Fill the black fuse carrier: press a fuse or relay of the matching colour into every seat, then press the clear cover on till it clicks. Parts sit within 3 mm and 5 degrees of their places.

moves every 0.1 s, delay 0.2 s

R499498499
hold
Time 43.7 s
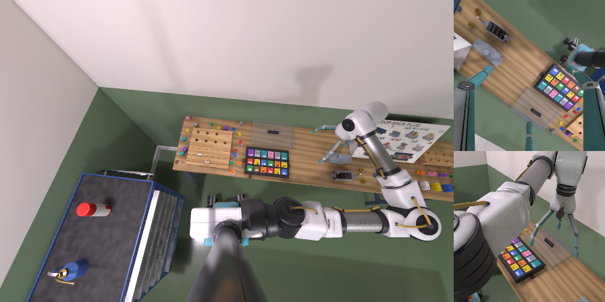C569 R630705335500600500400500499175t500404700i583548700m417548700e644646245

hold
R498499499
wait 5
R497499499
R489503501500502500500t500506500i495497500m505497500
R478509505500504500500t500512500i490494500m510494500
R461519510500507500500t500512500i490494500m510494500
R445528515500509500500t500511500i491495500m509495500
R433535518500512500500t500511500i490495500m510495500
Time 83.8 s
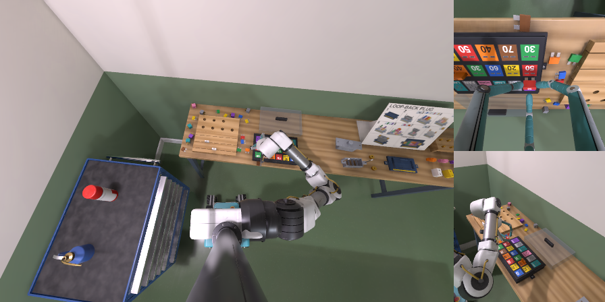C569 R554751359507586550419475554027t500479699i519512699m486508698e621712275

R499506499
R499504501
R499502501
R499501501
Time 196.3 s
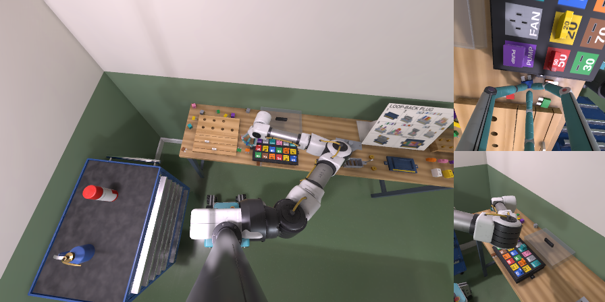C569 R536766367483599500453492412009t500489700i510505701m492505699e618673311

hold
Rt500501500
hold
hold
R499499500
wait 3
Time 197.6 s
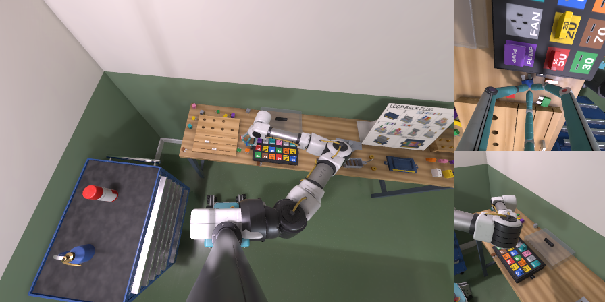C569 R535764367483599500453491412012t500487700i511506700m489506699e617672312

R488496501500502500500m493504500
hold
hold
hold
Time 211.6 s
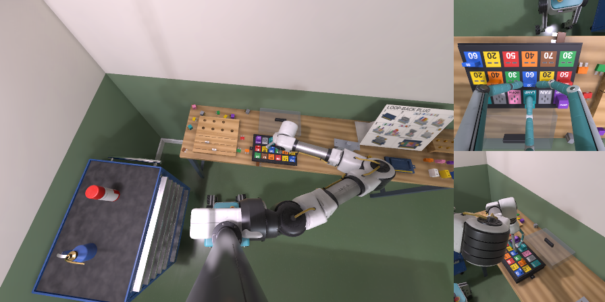C569 R576757357502599513420493560034t500476700i520512699m480512699e637658285

Rt500506500i496498500m504497500
R499501499t500506498i494497498m506496498
R499501499t500515494i481489492m519489492
R498504499t500503499i497498499m503499499
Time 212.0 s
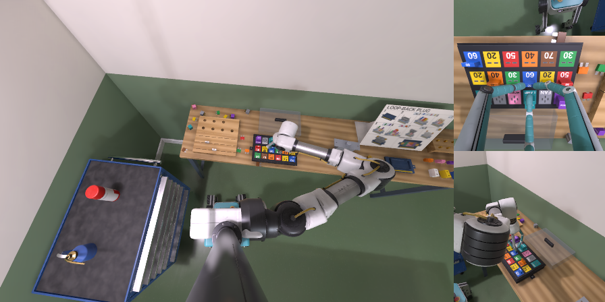C569 R577757357502599513420493560019t500484700i514508699m486508699e637658285

R498507499t500508498i492495497m508495497
R498510498t500494503i506504503m494504503
R499511497
R499511497t500492504i506504503
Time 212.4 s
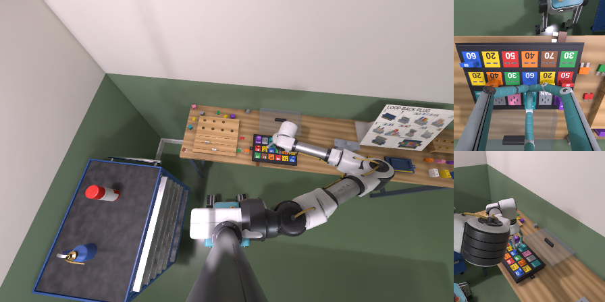C569 R577759357502599514420493560000t500494697i505503697m495503697e637658286

Rt500492503i506504503
Ri507504503
R500508498t500490504i508504504
Rt500489504i509505504
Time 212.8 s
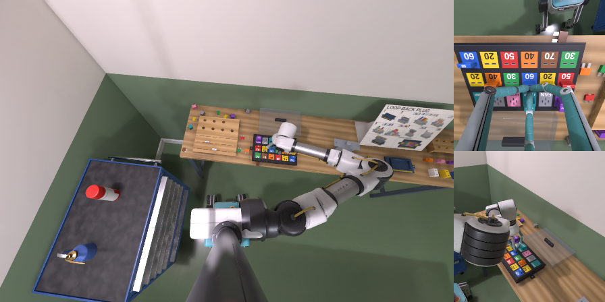C569 R577760357502599514420493560006t500492697i507504697m489506699e637659287

Rt500488504i510505504
Rt500487504i510506504
Ri511506504
Rt500486505i511507505
Rt500486505i511507505
Rt500485505i511507505
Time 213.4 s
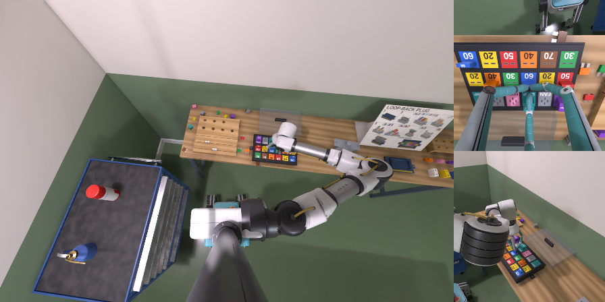C569 R577760358502599514420493559009t500490698i509504698m489506699e638659287

Ri511506504
Ri510506504
hold
hold
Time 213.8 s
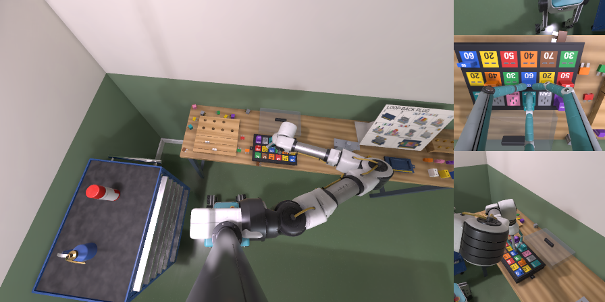C568 R577759358502599514420493559015t500486700i512508700m489506699e638659287

Ri509504503
Rt500491503i509503503
hold
Rt500492503i508502503
R501509497t500500501i502499501m501499500
R500500498t500508497i492493496m508496497
R498490500500500500500t500524490i472482486m526485487
R487477510502499500500t500536483i457474474m540477475
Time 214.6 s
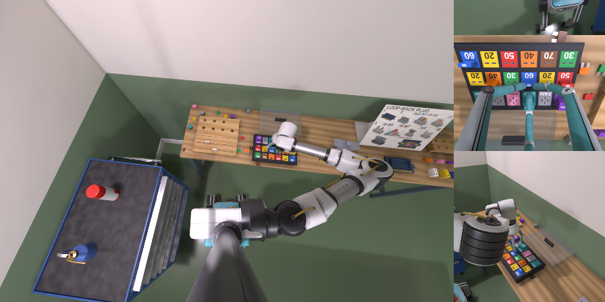C568 R577759358502599514420493560016t500485700i512509700m489506699e638659287

R473466521503499500500t500533483i460478474m539478474
R457473533504498500500t500529485i463479476m537479477
R454486536504498500500t500493503i504503503m495503503e476495544
R467496527t500506499i488494496m510494497
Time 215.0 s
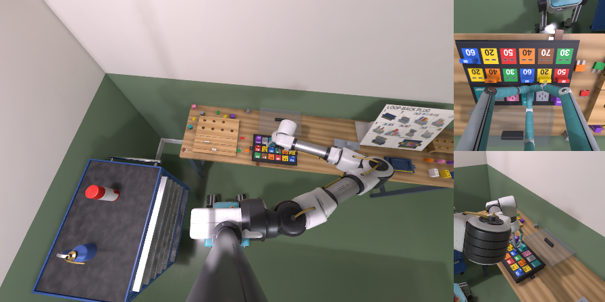C569 R572753361501599515420492559000t500496696i504501696m497502696e634657292

Rt500519492i473485486m526485487
Rt500498502i503503502m496502502
R499498498t500499501i498500500m500500501
Rt500495502i504503502m495503502
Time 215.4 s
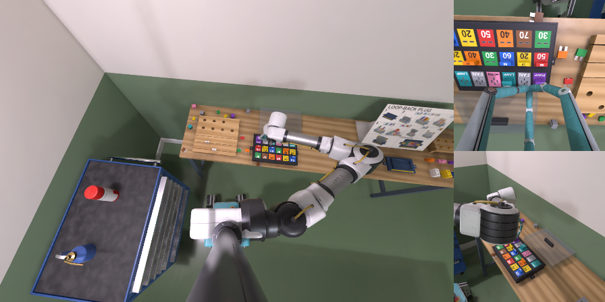C569 R563749369502598518419491557000t500494697i504501697m496502697e630655299

Rt500499501i502502501m498502501
R498496500t500499501
R496488501
R489483508501499500500
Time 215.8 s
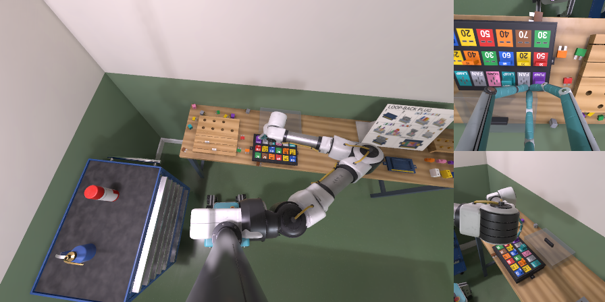C569 R562749369501598518419490557005t500490699i507504699m493504699e630654299

R473487522503498500500
R456497537504498500500
R442506548505497500500e456504552
R436510553505497499500e449506554
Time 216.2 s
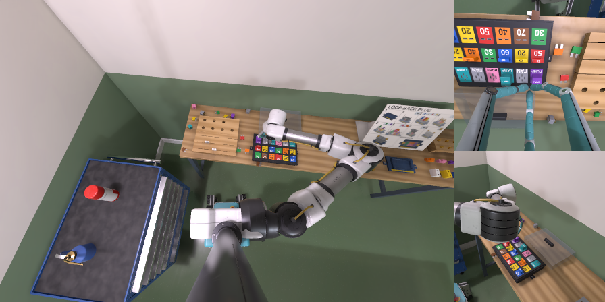C569 R560745372501598520418490557005t500491700i508504699m493505699e628653302

R434510554506496499500e445508551
R434511553506496500500e443511546
R434509554507496500500e441512541
R435510554507497500500e438513537
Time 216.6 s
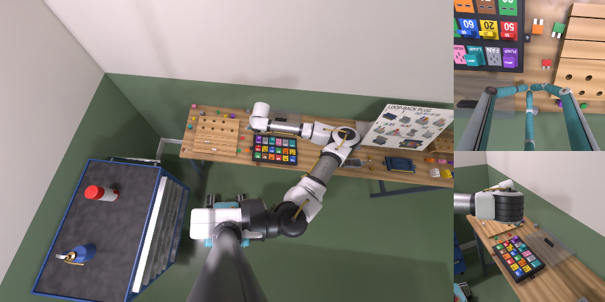C569 R541748388501597524416488553005t500491700i508505699m493505699e612655319

R435511553507497500500e435515534
R435510553507497500500e433516529
R437510551507496500500e431516524
R443510546506497500500e435516518
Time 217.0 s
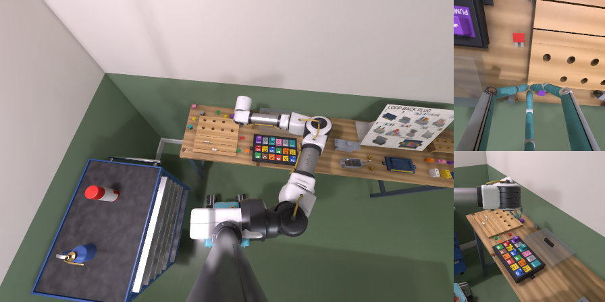C569 R520752407500595530414485549005t500491700i508505699m493505699e591659333

R458513534505497500500
R475516520
R489511509
hold
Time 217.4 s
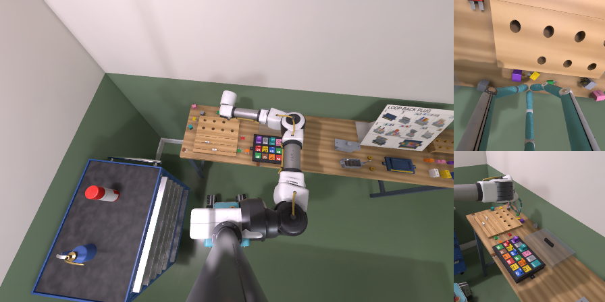C569 R502756423499593536412482545005t500491700i508505699m493505699e570664340

R499501500
hold
hold
R500508499
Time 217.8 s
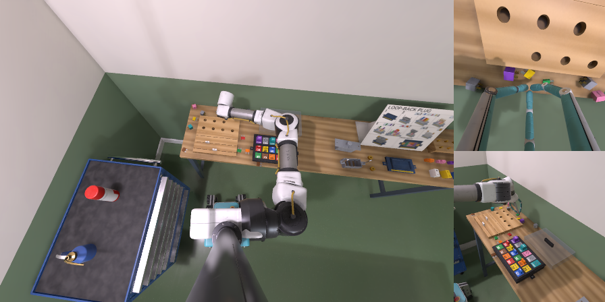C569 R499759426499593537412481544005t500491700i508505699m493505699e567666340

R500518498
R500527498
R499530498
R499526498
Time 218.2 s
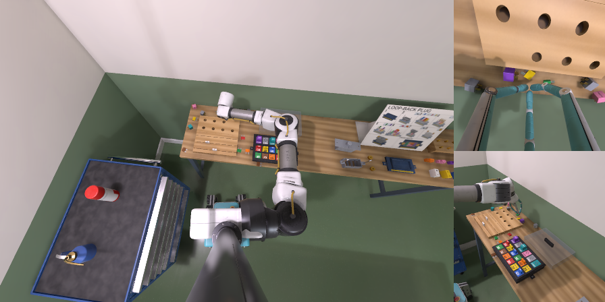C569 R500761426499593537412481544005t500491700i508505699m493505699e567668340

R498519499
R499511502
R500504505
R501503508
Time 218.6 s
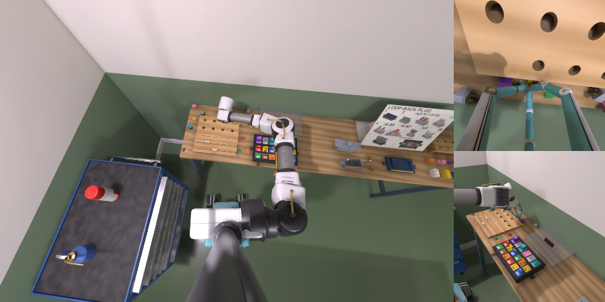C569 R499771426499593537412481544005t500492699i507505699m493505699e564674339

R501503510
R501503511t500497501
R501503510i502499501
R501503510t500496501e489501501
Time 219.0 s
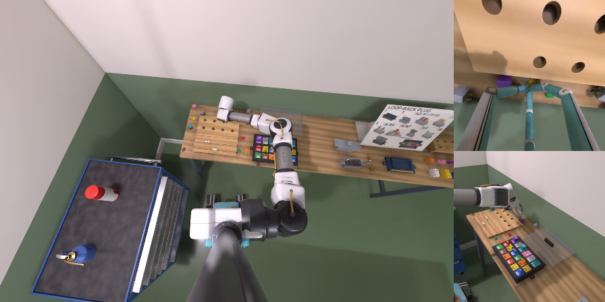C569 R500771429499593538412481544003t500493699i507505699m493505699e563674340

R501503510t500495502i503499501
R501502510
R501502509t500495502
R501502506i503501501
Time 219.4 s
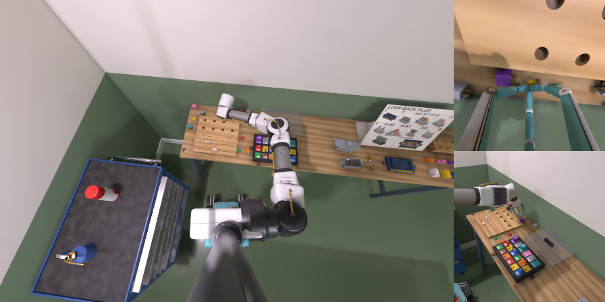C569 R500771433499593538412481544003t500493699i506504699m493505699e559674341

R501500503t500495502i503501501
R500495500
R500490499
R500490499
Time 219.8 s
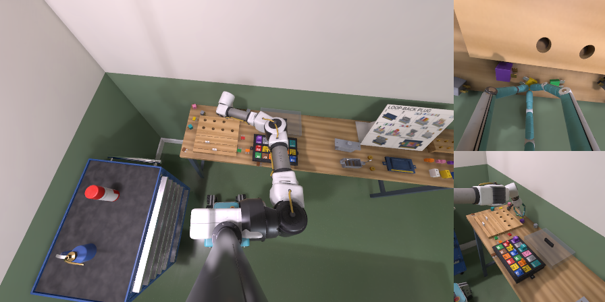C569 R501771435499593537412481544005t500491699i508504699m493505699e557674341

Rt500501500i499500500
Rt500503499
hold
Rt500502499i499500500
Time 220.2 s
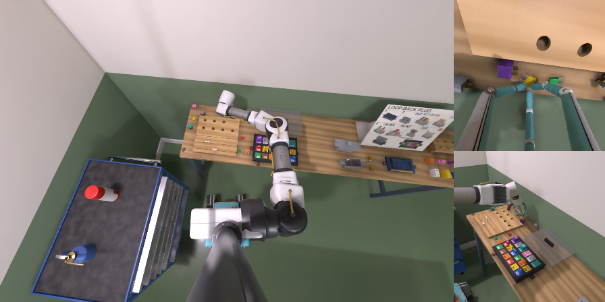C569 R501769435499593537412481544008t500488701i510504700m493505699e558673340

R499498498
hold
hold
R499491499500498500500t500495500i505503500m495503500
R499483500500494500500t500489500i509506500m490505500
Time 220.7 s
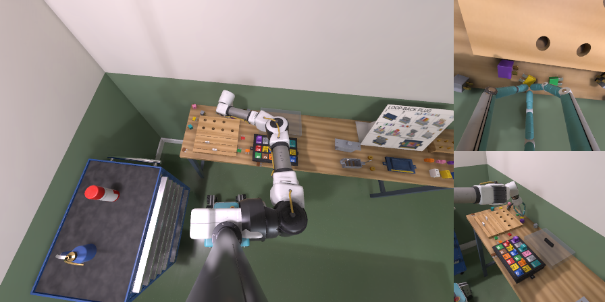C569 R501768435499593537412481544006t500491700i508504700m493505699e558673340

R499479500500481501500t500485500i513508500m486508500
R499481500500467503500t500487500i512507500m488507500
R500485500502456504500e528493497
R500487501504451505500e526497496
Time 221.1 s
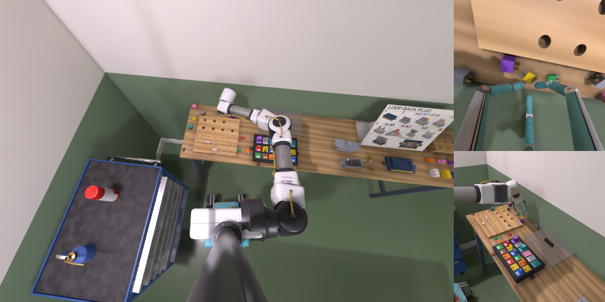C569 R500763435492593536406481529037t500475700i521512700m479513699e563670340

R499489501508450505500m499500500e523502496
R499492501510452505500e518509495
R499499500509463505500e511513496
R499506500507475504500
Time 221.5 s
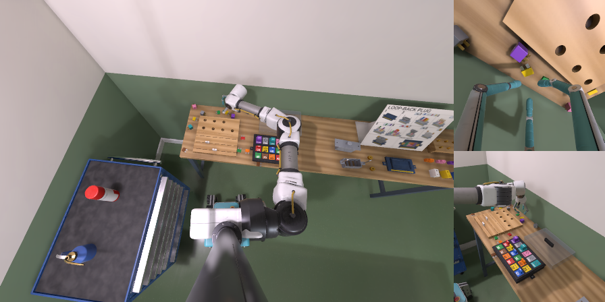C569 R499760435471590532405476481043t500472700i524514700m476514699e570669339

R499508499504487502500
R499505499
hold
hold
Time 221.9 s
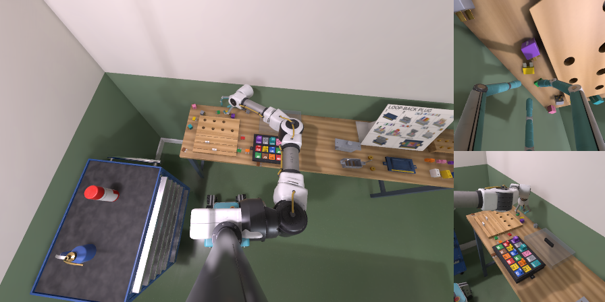C569 R498761435459587528415475454043t500472700i524514700m476514699e573672338

hold
R499505499500498500500
R500512499500496500500
R500519499500494500500
R500522499500494499500
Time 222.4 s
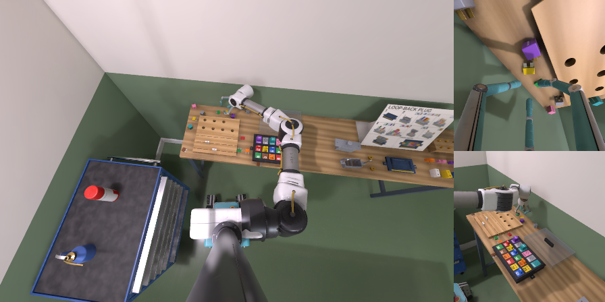C569 R498762435458586528416475453043t500472700i524514700m476514699e572673338

R499521498500495499500
R499519498
R499512498501499500500
hold
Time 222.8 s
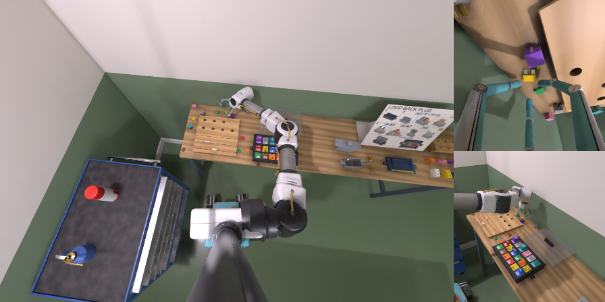C569 R498769435457587525419475447043t500472700i524514700m476514699e567679337

hold
hold
Rt500502500i498498500m502499500
Rt500504500i496497500m504498500
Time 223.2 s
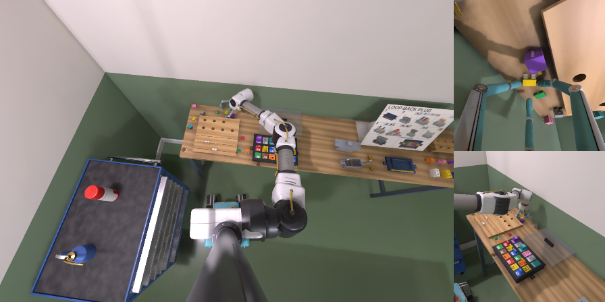C569 R498771436457586526419475446042t500473699i524514699m476514699e567680338

R499500498t500504500
Rt500504500i496497500m504498500
Rt500502500
Rt500503499i495496498m504498499
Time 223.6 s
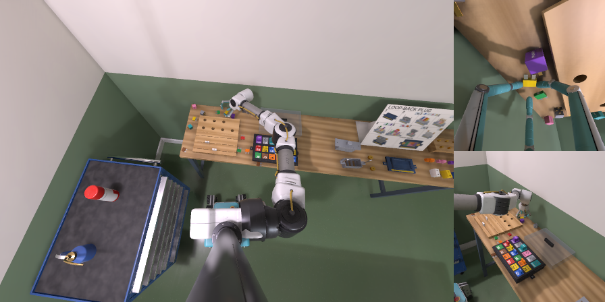C569 R498772436457586526419475446034t500477699i520512699m479512699e567680338

Rt500504499i495496498m504497499
hold
hold
hold
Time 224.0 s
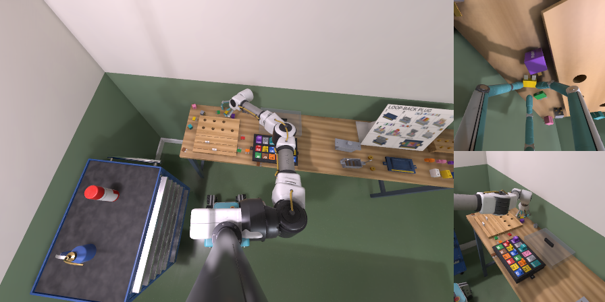C569 R498772435457587525419475447029t500478699i518512699m484509698e567680337

Re496512497
Ri497495499e496521494
Re495528492
Re493529491
R500499499e491528491
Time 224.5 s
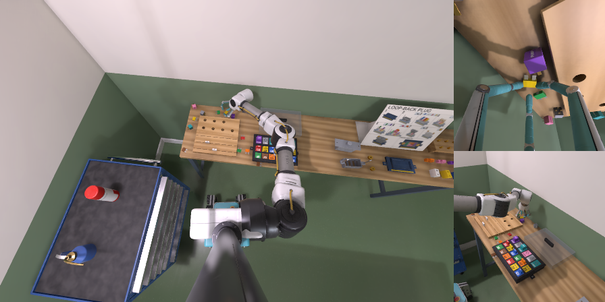C569 R498772435457587525419475447028t500478699i518512699m485508698e567685336

Re489527491
Re486526491
Re484525491
Re481523492
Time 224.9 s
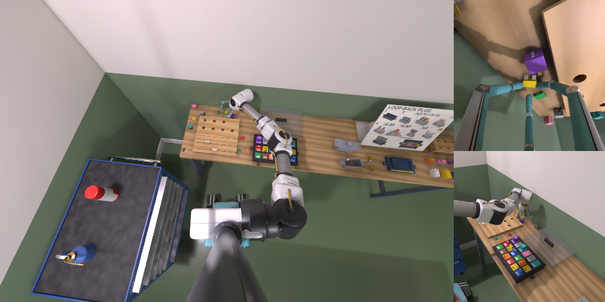C569 R498772435457587525419475447028t500478699i518512699m485508698e565692333

R499498498i497494499e481520492
R499491498e487513495
R500481498
R505466492501498501500
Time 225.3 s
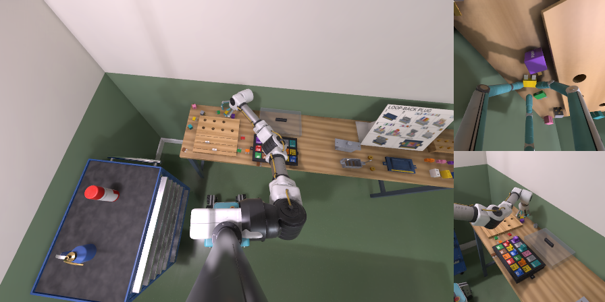C569 R498772435457587525419475447028t500478699i519511699m485508698e559701330

R513456483501496503500
R525460468501493506500
R537472454501490509500
R545488443502488511500
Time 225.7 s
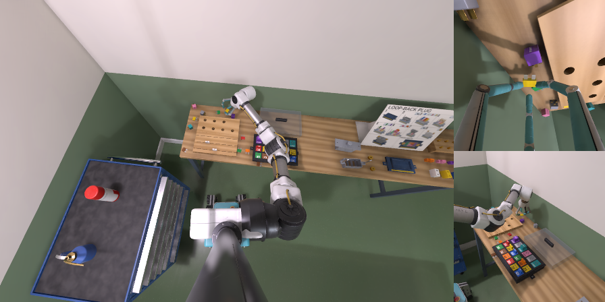C569 R501760431454585525422474444028t500478699i519511699m485508698e569703327

R549497438503486513500
R550502435503486513500
R550504435503486514500
R549504435504487514500
